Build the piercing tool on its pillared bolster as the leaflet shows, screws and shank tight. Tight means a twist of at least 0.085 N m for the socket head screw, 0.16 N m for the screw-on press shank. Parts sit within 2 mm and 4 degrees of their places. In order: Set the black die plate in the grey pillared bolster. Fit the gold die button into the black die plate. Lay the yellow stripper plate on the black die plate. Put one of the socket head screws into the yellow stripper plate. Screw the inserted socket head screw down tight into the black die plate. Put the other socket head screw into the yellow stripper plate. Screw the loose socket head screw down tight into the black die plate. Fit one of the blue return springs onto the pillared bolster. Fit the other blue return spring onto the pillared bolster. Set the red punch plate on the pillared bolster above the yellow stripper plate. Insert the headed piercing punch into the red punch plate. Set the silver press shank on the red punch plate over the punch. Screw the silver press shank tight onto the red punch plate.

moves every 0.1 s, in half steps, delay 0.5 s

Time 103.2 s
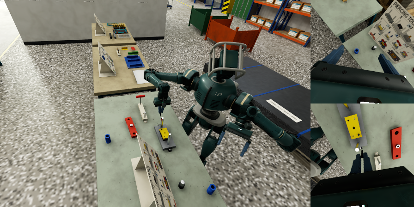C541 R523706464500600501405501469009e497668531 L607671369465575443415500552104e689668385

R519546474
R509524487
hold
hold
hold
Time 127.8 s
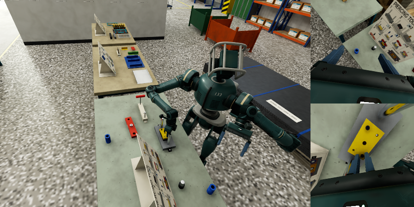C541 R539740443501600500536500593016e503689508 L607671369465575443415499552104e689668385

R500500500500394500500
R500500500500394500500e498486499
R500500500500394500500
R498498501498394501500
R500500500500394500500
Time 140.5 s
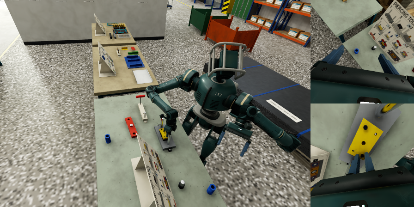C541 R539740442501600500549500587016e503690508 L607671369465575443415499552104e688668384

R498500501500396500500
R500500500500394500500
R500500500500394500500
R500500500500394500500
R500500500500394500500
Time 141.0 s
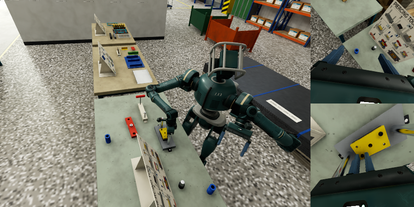C541 R539740442501600500488500599016e503688508 L607671369465575443415499552104e688668385

R500500500498394501500
R500500500498394501500
R500500500500394500500
R500500500500394500500
R500500500500394500500e498484499
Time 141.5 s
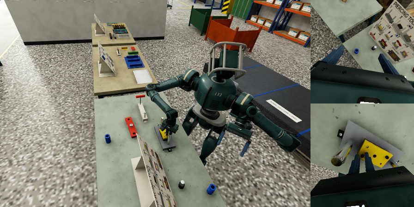C541 R539740442501600501406501534016e502685507 L607671369465575443415500552104e689668385

R500500500500394500500
R500500500500394500500
R500500500500394500500
R500500500500394500500
R500500500500394500500
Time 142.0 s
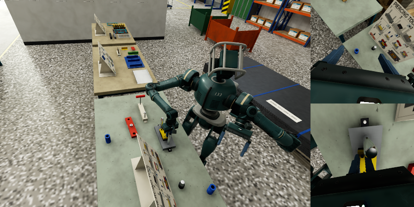C541 R539741442501600500421501438016e502682507 L607671369465575443415499552104e689668385

R500500500500394500500
R500500500500394500500
R500500500500394500500
R500500500500394500500
R498500501500394500500
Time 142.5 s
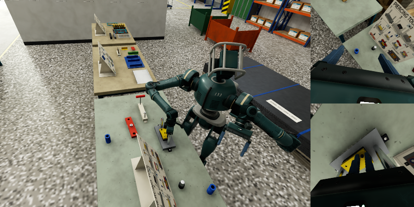C541 R539740442501600500510500401016e502680507 L607671369465575443415499552104e688668384

R498500501500394500500
R500500500500402500500
R500500500500440500500
R500500500500480500500
hold
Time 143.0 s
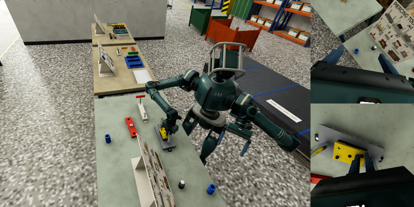C541 R539741442501600500590499456016e501679507 L607671369465575443415499552104e688668384

R500500500500500500484
hold
hold
hold
hold
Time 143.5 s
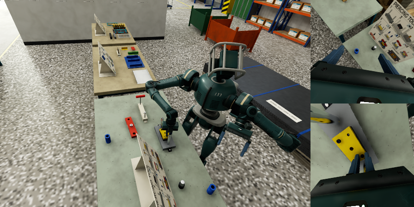C541 R539740442501600500600499501016e501678507 L607671369465575443415499552104e688668384

hold
R500500500500546500500e500496500
R500500500500590500500
R500500500500604500500
R500500500500606500500
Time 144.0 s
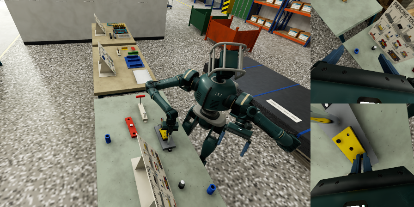C541 R539740442501600500600499501008e501678507 L607671369465575443415499552104e688668385

R500500500500606500500
R500500500500606500500
R500500500500606500500
R500500500500606500500e500502500
R500500500500608500500
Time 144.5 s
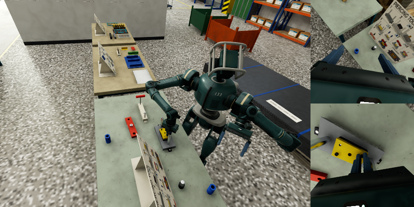C541 R539741442501600500575500434008e502679507 L607671369465575443415500552104e689668385

R500500500500606500500
R500500500500606500500
R500500500500598500500
R500500500500562500500
hold
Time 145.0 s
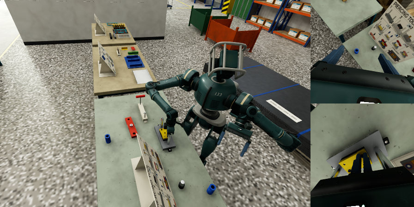C541 R539741442501600500494501400008e502681507 L607671369465575443415499552104e689668385

hold
hold
R500500500500532500500
R500500500500564500500
R500500500500574500500e500502500
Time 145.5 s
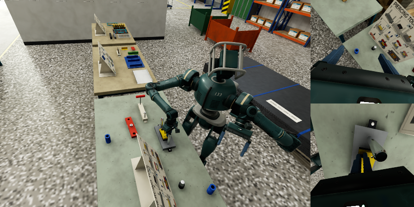C541 R539741442501600501425501433008e502683507 L607671369465575443415499552104e689668385

R500500500500574500500
R500500500500574500500
R500500500500576500500
R500498500500576500500
R500498500500576500500
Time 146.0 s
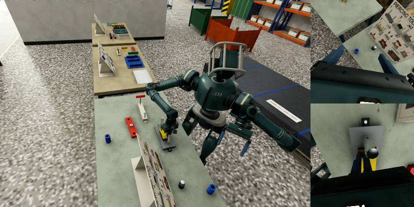C541 R539741443501600501409501459008e502683507 L607671369465575443415499552104e689668385

R500498500500574500500
R500498500500570500500e500500500
R500500500500490500500
hold
hold
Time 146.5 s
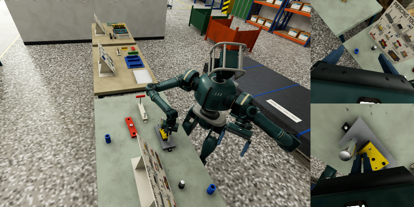C541 R539741443501600501407501536008e502685507 L607671369465575443415499552104e689668385

hold
hold
R500500500500516500500
R500500500500530500500
R500500500500524500500
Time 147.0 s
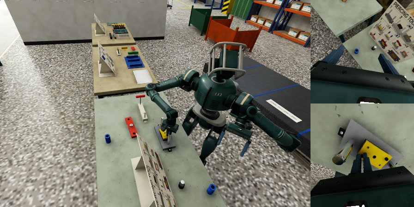C541 R539741442501600501411500545008e502685507 L607671369465575443415499552104e688668385

hold
hold
R500500500500502500512
hold
R500500500500500500500
hold
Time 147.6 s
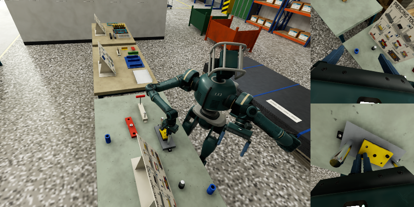C541 R539741443501600501418500557008e502685507 L607671369465575443415499552104e689668385

R498496501
R487480499498502501500
R468464497495502504500
R432472495492504509500
R402488493487508514540
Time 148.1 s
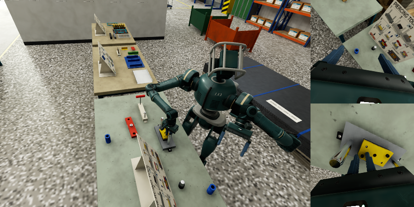C541 R539741442501600501418500558020e502685507 L607671369465575443415499552104e689668385

R388494493485510515540
R385492491485508515540
R385492491485508515534
R385492491484510515500
R386494493484510515500
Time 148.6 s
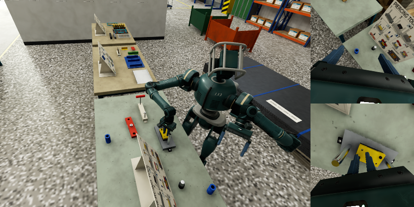C541 R528735442496600496420499560020e500682514 L607671369465575443415499552104e689668385

R386494493486508517500
R386494493486508517500
R385492491484508515500
R386492493484510515500
R386492493484510515500
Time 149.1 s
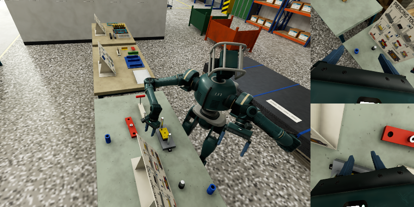C541 R496733440482597483426498567060e498680524 L607671369465575443415499552104e689668385

R387494491484508515500
R387496491486508517500
R390498492486510517500
R393500491484508515500
R415508493487506512500
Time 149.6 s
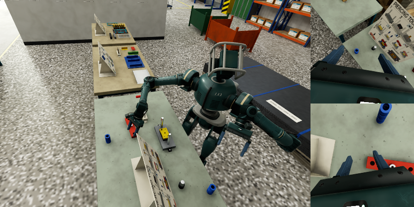C541 R464732438466590472432498574063e497681527 L607671369465575443415499552104e689668385

R443514496492506509500
R474510495
hold
R501500498
hold
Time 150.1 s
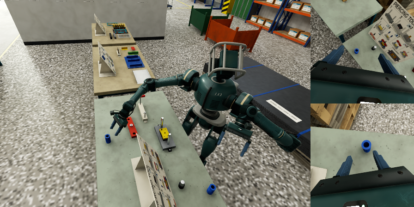C541 R434731437452580463439499579063e499683520 L607671369465575443415499552104e689668385

R499502498
R495516489498498501500
R490530480
R491534484
R495532491
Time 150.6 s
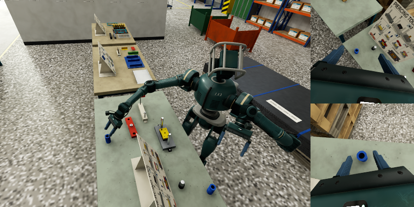C541 R428733436449578463440499580063e499684518 L607671369465575443415499552104e689668385

R498530499
R500526500
R500514500
hold
hold
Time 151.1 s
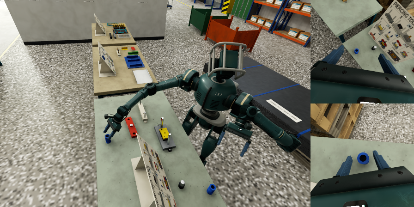C541 R427740433449577462439500580063e501687512 L607671369465575443415499552104e689668385

R500500500500500500460
R500500500500500500460
R500500500500500500460
R500500500500500500460
R500500500500500500461
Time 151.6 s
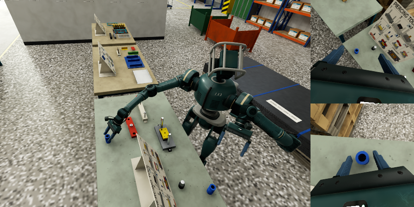C541 R427743433449577462439500580063e502689511 L607671369465575443415499552104e689668385

hold
hold
hold
R509478502500498500500
R521458507500494500500
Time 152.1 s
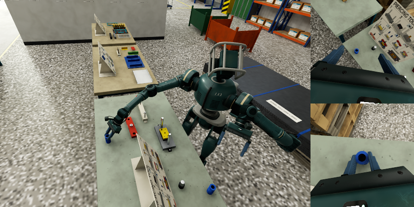C541 R427743433449577462439500580034e502689511 L607671369465575443415499552104e689668385

R546452516500484500500
R574460525500476500500
R590466530500474500500e489482599
R594466531499472498500e495480591
R594466529499470498500e500482581
R594466529500470500500e503484570
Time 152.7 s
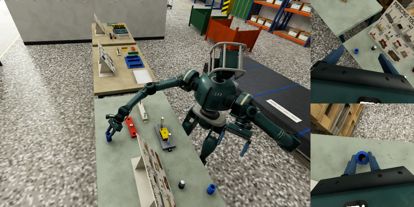C541 R430738434451577460437499577033e500687515 L607671368465575444415499552104e689668385

R596466531500470500500e507482567
R596466531500470500500
R594466531499472498500
R596464531499470498500
R594464531500470500500
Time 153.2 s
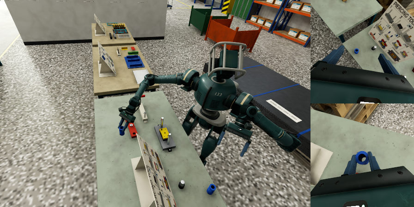C541 R454728442462577448419499559033e498682539 L607671369465575444415499552104e689668385

R595466533500470500500
R595466533500472500500
R596464531500472500500
R597466533499470498500
R597468533499470498500
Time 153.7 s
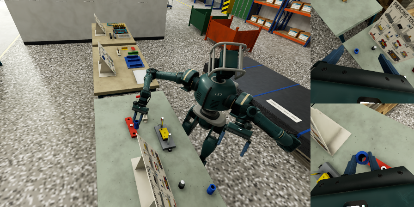C541 R483718452479577439405499532033e501677559 L607671369465575443415499552104e689668385

R595472533500470500500
R592476532500470500500
R576486526500476500500
R553496518500484500500
R527500507499492498500
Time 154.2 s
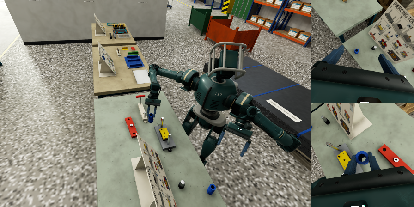C541 R506709460494577436400500508033e505675568 L607671369465575443415499552104e689668385

R509500502
hold
hold
R500504500500498500500
R501510502
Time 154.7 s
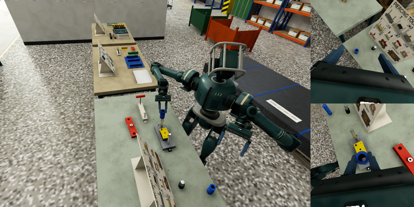C541 R526706467507577436401499488033e508673574 L607671369465575443415499552104e689668385

R501514502
R500518500
R500524500
R500528500
R500540500
R502552499
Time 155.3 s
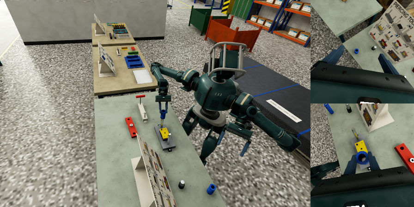C541 R527707467509577437401500486033e509673575 L607671369465575443415499552104e689668385

R502560501
R502560501
R502560499
R502558499
R502546499
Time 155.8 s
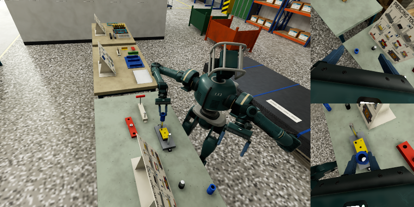C541 R527715467508577437401500486033e509674575 L607671369465575443415499552104e689668385

R502530501
hold
R502504501
hold
hold
